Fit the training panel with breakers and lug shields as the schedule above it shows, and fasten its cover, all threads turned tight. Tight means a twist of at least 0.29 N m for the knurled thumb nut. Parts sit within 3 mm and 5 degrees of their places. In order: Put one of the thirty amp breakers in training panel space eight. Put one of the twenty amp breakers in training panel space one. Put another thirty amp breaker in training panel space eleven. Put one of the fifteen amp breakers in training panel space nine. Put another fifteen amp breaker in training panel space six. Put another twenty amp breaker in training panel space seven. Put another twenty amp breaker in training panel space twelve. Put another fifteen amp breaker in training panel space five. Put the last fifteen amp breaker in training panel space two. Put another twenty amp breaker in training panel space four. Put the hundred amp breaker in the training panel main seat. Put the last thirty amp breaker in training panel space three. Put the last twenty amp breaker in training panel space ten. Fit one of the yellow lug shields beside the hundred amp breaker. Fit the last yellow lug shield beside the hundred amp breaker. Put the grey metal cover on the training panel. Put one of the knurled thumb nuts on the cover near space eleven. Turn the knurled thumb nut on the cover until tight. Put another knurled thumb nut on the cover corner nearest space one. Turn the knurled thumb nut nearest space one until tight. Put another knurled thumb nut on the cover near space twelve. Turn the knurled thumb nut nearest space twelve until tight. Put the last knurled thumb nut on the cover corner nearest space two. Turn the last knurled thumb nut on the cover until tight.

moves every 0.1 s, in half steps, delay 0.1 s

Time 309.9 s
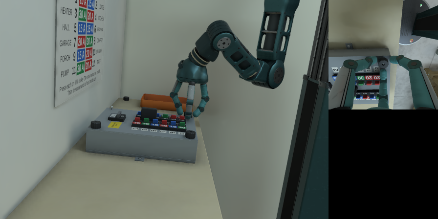C513 R525554488500600500582500443033t500475652i522513652m479512652e588522515

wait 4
R501498503
hold
hold
hold
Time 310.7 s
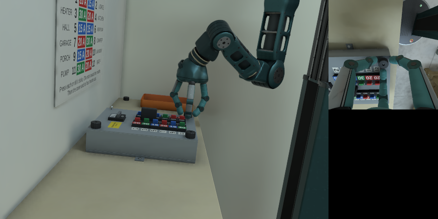C513 R525554488500600500582500443033t500475652i522513652m479512652e588522515

R500476500
R498452503
R486446527500502500500
R473456556500506500500
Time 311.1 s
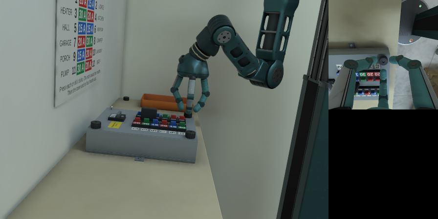C513 R524548489500600500582500443033t500475652i522513652m479512652e585522513

R461474577500508500500
R455492592500508500500
R452500597502508501500
R452500597502508501500
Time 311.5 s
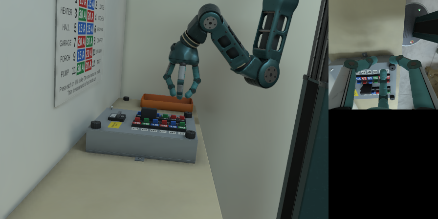C513 R516543507500600499579499438033t500475652i522513652m479512652e581522513

R453500595501508503500
R453500595501508503500
R452500597502508501500
R452500597502510501500
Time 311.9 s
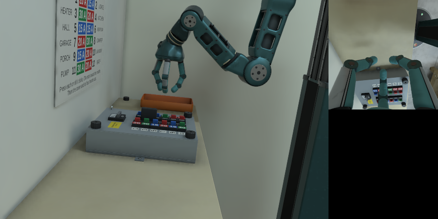C513 R506543527499600499575500434033t500475652i522513652m479512652e573521516

R451500594501510503500
R450500596501508503500
R453500595502508501500
R453500595502508501500
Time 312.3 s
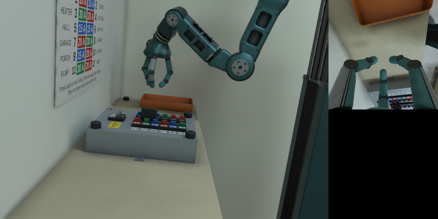C513 R495543548499600499570500429033t500475652i522513652m479512652e562518523

R453500595501508503500
R452500597502510504500
R452500597501510503500
R453500595502508501500
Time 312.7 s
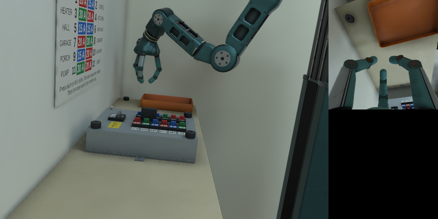C513 R485543569498600499565501424033t500475652i522513652m479512652e551512533

R453498595502508501500
R455500592501508503500
R457510588501510503500
R461526581501510503500
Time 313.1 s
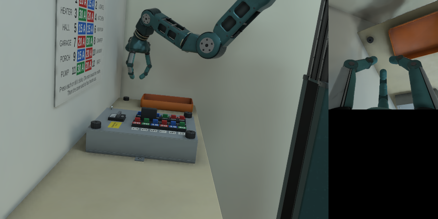C513 R475544590497600499561501420033t500475652i522513652m479512652e541501545

R478558549501508503500
R493584516502508504500
R497580498503506502500
R497556493502504501500
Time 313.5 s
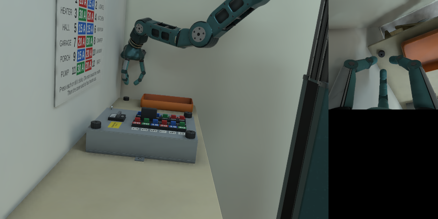C513 R471557599496600499555501417033t500475652i522513652m479512652e538497549

R496528495
R496512500
hold
hold
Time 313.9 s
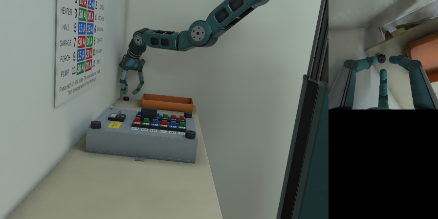C513 R470563599496600500554502416033t500475652i522513652m479512652e537496549

hold
hold
R498514499
R498528499500502500500
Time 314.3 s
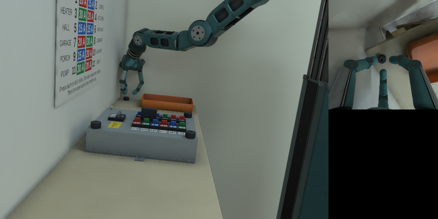C513 R470563599496600500554502416033t500475652i522513652m479512652e537496549

R500534500
R500530500
R500518500
R500504500
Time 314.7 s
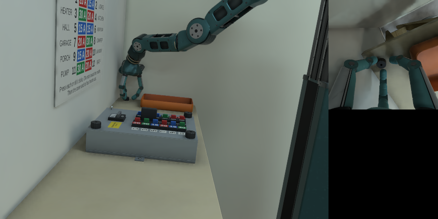C513 R470569599496600500554502416033t500475652i522513652m479512652e535493550

hold
hold
Rt500503500i498499500m501499500
Rt500508500i493496500m506496500
Rt500501500i498499500m501499500
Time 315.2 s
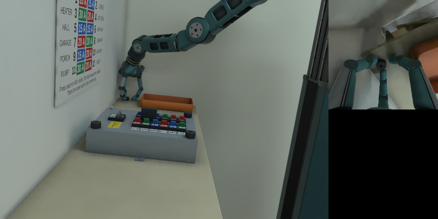C513 R470569599496600500554502416031t500477652i521512652m480512652e535494550

Rt500505498i493496497m507496497
Rt500510496i487493494m513492494
Ri489494495m512493495
R500496500
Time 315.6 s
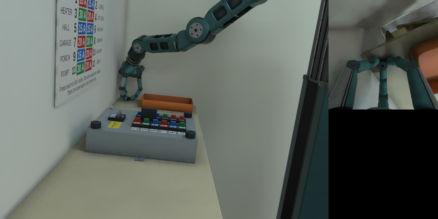C513 R470570599496600500554502416019t500481652i515509651m485509651e535494550

R502474501
R502448501t500509496i490494495
R503420499m511494494
R502402497t500510496i489494495m512493494
